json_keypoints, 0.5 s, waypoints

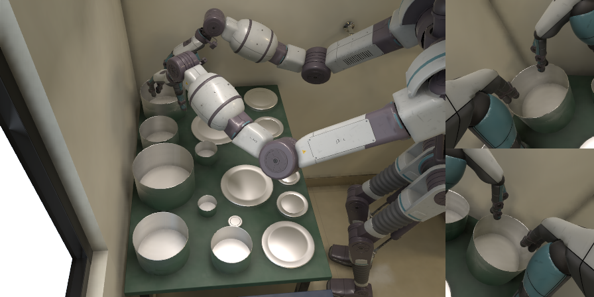R 879 -193 150, 1 3 -100, 97 25 1, 119, tips 21 -14 152, 30 130 154, 6 130 155. L 891 -31 152, 0 -4 -100, -91 42 -2, 119, tips 21 14 152, 30 -130 154, 6 -130 154. Base. Camera 399 1085 1141, 17 -67 -72, -97 -25 0
{"right": {"points": [878.4, -196.7, 270.0, 812.0, -210.9, 149.1, 946.4, -175.5, 151.1], "thumb": [21.3, -13.6, 151.9], "index": [29.9, 129.6, 153.6], "middle": [5.7, 130.3, 154.5]}, "left": {"points": [890.8, -25.5, 272.1, 828.0, -1.1, 150.9, 953.8, -60.1, 153.4], "thumb": [21.4, 13.5, 151.9], "index": [29.9, -129.6, 153.6], "middle": [5.8, -130.1, 154.5]}, "base": [0.0, 0.0, 0.000]}

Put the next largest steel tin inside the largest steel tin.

{"right": {"points": [877.2, -198.1, 270.0, 811.5, -211.5, 148.6, 946.3, -177.7, 151.5], "thumb": [21.2, -13.5, 151.9], "index": [30.0, 129.5, 153.6]}, "left": {"points": [890.6, -27.7, 272.4, 827.5, -2.8, 151.4, 953.6, -61.2, 153.5]}, "base": [2.0, 7.8, -0.014]}
